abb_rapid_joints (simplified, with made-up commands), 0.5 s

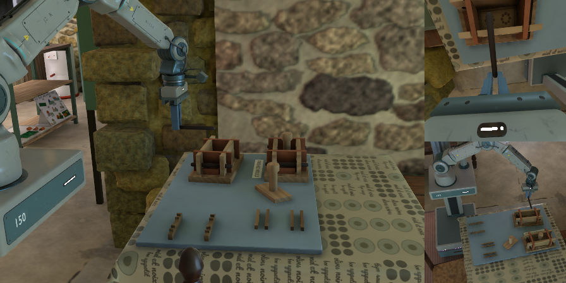R joints -76 53 -15 74 15 54 62, 299 598 871, 0 0 -100, -6 -100 0, 11. Torso joints 523. Camera 651 -784 1249, -17 94 -29, 99 17 -3
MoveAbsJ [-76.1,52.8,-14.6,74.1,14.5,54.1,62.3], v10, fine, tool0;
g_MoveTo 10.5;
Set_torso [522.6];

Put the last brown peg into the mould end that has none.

MoveAbsJ [-76.2,54.9,-14.4,70.8,14.7,55.0,63.3], v30, fine, tool0;
g_MoveTo 0.0;
